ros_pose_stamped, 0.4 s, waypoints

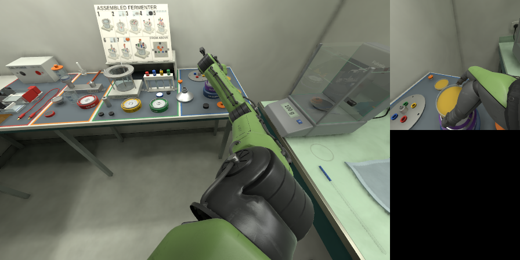R 508 -721 132, 56 -40 -72, -57 -82 1, 57, tips 15 -3 125, 15 94 126, 6 45 63, -10 44 55. Base. Camera 100 -60 517, 43 -50 -75, -76 -65 0
pose: {position: {x: 0.5083, y: -0.7212, z: 0.1319}, orientation: {x: 0.887, y: -0.275, z: 0.353, w: 0.117}}
gripper: {position: 0.0574}
thumb: {thumb_x: 0.0155, thumb_y: -0.0032, thumb_z: 0.1249}
index: {index_x: 0.0147, index_y: 0.0937, index_z: 0.1261}
middle: {middle_x: 0.0063, middle_y: 0.0448, middle_z: 0.0630}
ring: {ring_x: -0.0105, ring_y: 0.0436, ring_z: 0.0554}
base: {forward: 0.0000, left: 0.0000, turn_left: 0.000}

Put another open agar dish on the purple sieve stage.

pose: {position: {x: 0.5077, y: -0.7204, z: 0.1021}, orientation: {x: 0.887, y: -0.274, z: 0.354, w: 0.116}}
gripper: {position: 0.0421}
thumb: {thumb_x: 0.0159, thumb_y: 0.0072, thumb_z: 0.1264}
index: {index_x: 0.0151, index_y: 0.0833, index_z: 0.1271}
middle: {middle_x: 0.0063, middle_y: 0.0448, middle_z: 0.0629}
